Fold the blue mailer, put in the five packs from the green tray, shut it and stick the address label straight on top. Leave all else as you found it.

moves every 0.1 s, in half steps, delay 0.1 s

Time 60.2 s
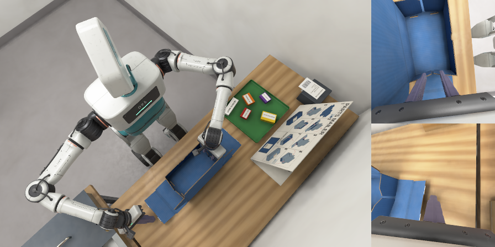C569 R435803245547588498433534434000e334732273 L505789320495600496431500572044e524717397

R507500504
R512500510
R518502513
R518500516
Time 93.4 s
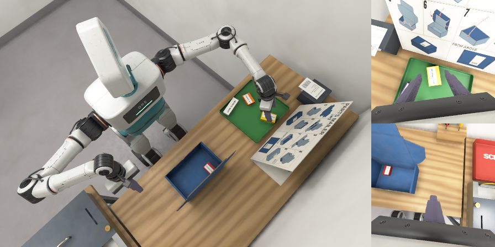C569 R429759276524594475428500431000e342713274 L588789373532594488464500407075e530726447

L502566496
L503570497
L501552499500500500460
L500528500500500500460
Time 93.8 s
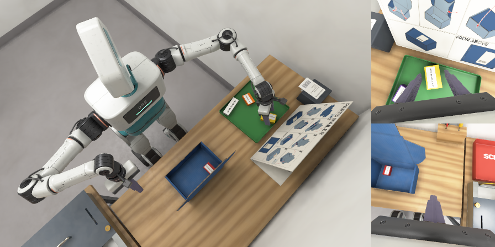C569 R429759276524594475428500431000e342713274 L588801372532594488464500407075e530730446

L500510500500500500460
hold
L500500500500500500460
L500500500500500500490
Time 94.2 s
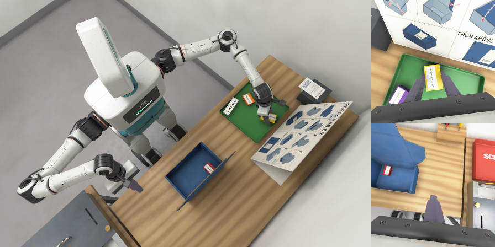C569 R429759276524594475428500431000e342713274 L588803372532594488464500407049e531731446

L500494500500500500490
L497462500500500500490
L490426495500502500500
L464404479500508500500
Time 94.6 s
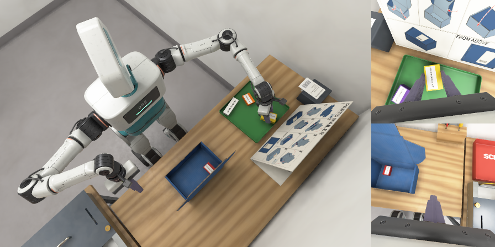C569 R429759276524594475428500431000e342713274 L588798372532594488464500407049e530730446

L433404461500512500500e494462497
L405432446500516500500e496464490
L385464435501522501500
L376482432501524501500
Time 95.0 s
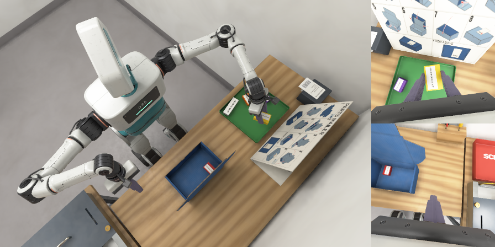C569 R429759276524594475428500431000e342713274 L571781363531594484455500411049e529723446

L373488429501524501500
L375490428499522501500e502476452
L376490427500522503500e499470441
L379490421500520503500e497470423
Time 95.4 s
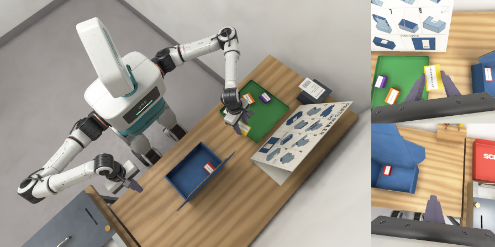C569 R429759276524594475428500431000e342713274 L544778347528594479440501420049e530719438

L385492413499516501500
L394494405499512501500
L401496398500510500500
L407496392
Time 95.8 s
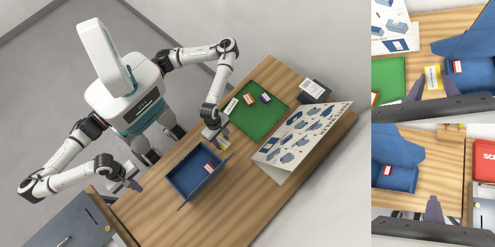C569 R429759276524594475428500431000e342713274 L519776328525594477431501428049e528713418

L409496391499506501500e453486382
L410504392499506501500e443492386
L418514396497506500500e438502396
L442538415
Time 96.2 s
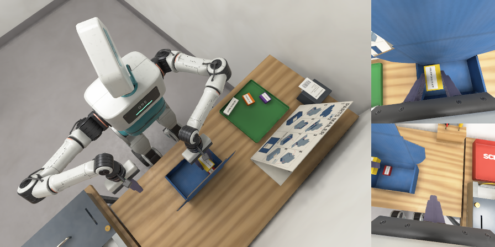C569 R429759276524594475428500431000e342713274 L498776304524594477428501431049e517710390

L468556442497502500500
L490540471
L500514492
hold
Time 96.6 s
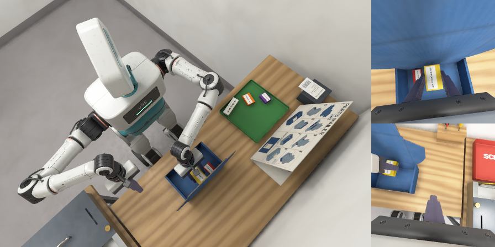C569 R429759276524594475428500431000e342713274 L492785293524594475427500432049e509714377

L503500500
L503506500
L500544500
L500582500
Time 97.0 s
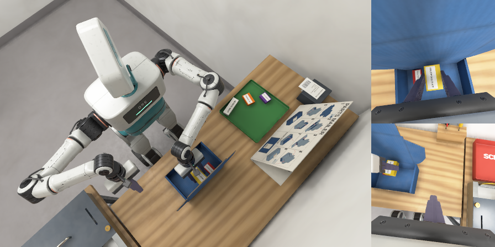C569 R429759276524594475428500431000e342713274 L492786293524594475427500432049e509715377

L500586500
L500566500500500500512
L500536500
L500512500
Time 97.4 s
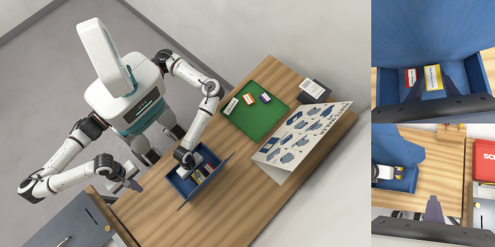C569 R429759276524594475428500431000e342713274 L492803293523594476427500432051e510723375

hold
hold
hold
L500492500
L499452501
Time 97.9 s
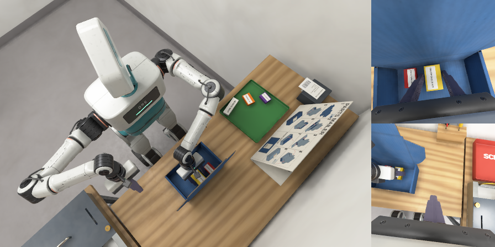C569 R429759276524594475428500431000e342713274 L492804293523594475427500432061e510724375

L498410507
L508386529500502500500
L521384554500502500508
L540420589500502500500
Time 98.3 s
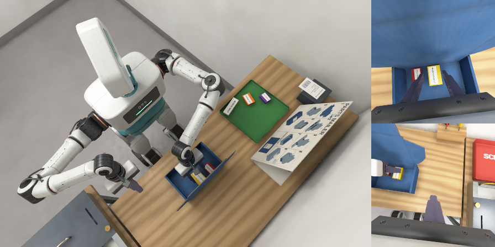C569 R429759276524594476428500431000e342713274 L492787296524594475427500432061e511715379

L553462618501502501500
L561490632501502501500e558492632
L564502635503504500500
L565506636503504500500
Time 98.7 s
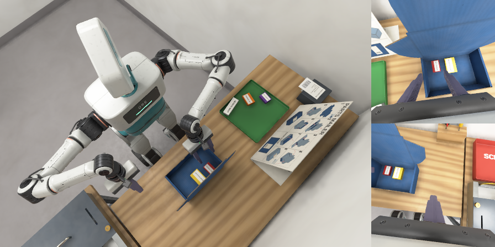C569 R429759276524594476428501431000e342713274 L503775319523594473425499433069e523709403

L568508634503504500500
L574512631503506500500
L579518626503508500500e492550653
L588524617503512500500e477558645
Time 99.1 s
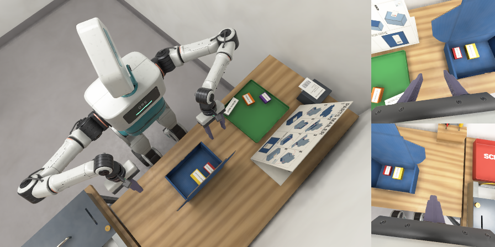C569 R429759276524594476428501431000e342713274 L518776348522593472423500437069e529717437

L594526612503516500500e463562630
L596530611503516500500e454562615
L596528608503516500500e450552593
L597530609503516500500
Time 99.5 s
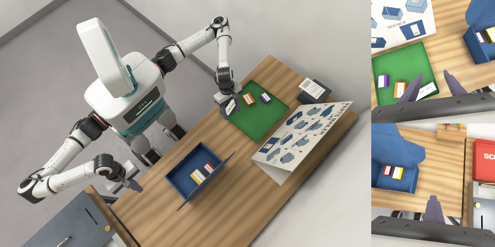C569 R429759276524594476428501431000e342713274 L538781373519594470416500446069e522730467

L596528605501514499500
L583526595501512499500
L570520577501512499500
L541512544
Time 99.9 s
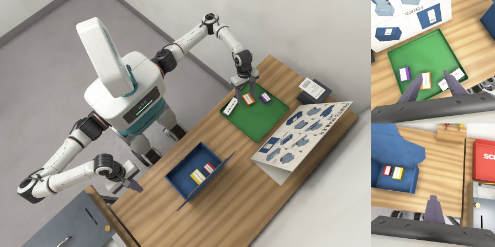C569 R429759276524594475428500431000e342713274 L559787396515594468410499456069e512739481

hold
L501500501
hold
L500506500
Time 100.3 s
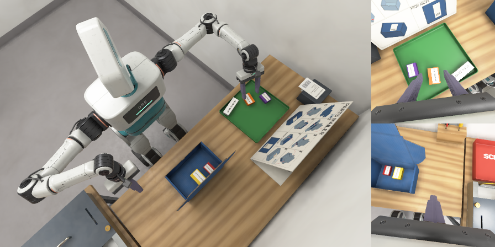C569 R429759276524594475428500431000e342713274 L564789401514594468409500459069e510740482

L500534497
L502562496
L502564496
L500552497500502500460
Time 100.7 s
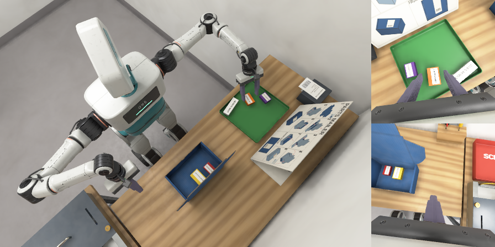C569 R429759276524594475428500431000e342713274 L564796401514594469409500458069e510740482

L500530497500502500460
L500510500500500500460
hold
L500498500500500500460
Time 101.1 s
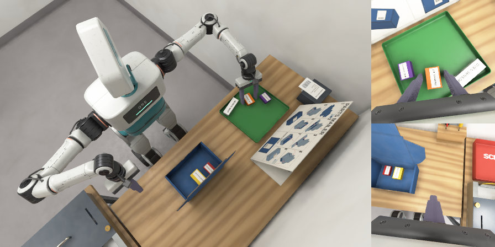C569 R429759276524594475428500431000e342713274 L564803400514594469409500459060e510740482

L500498500500500500460
L500492500500500500490
L499462499500500500490
L493428490500498500490
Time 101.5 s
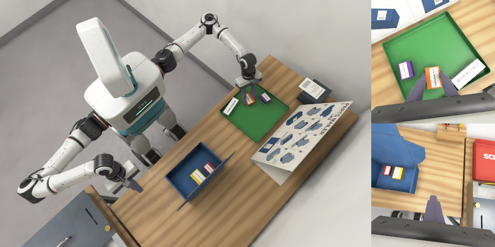C569 R429759276524594475428500431000e342713274 L564803400514594469409500459044e510740482

L473406468500496500500
L449406446500492500500
L426434421500488500500
L412466404500484500500
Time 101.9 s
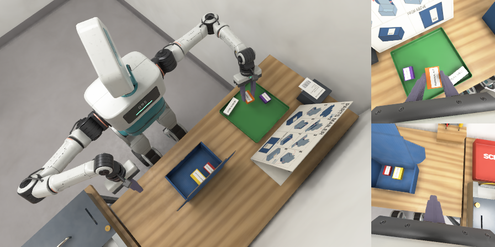C569 R429759276524594475428500431000e342713274 L558784394516594469410500456044e513738479

L407482398501484501500e545454433
L406486397500484503500e546448418
L406486397499484501500e543444405
L404492398499484501500e538442388
